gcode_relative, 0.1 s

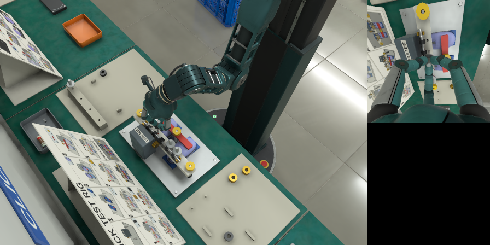R 428 -29 145, 5 -6 -100, -79 60 -8, 6, tips 0 -11 152, 10 6 152, -10 6 152. Base. Camera 732 405 1051, -35 -37 -86, -76 65 3

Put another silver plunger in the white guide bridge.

G91 G1 X-0.4 Y-0.6 Z-1.4 A0.0 B0.0 C0.0 S0.0
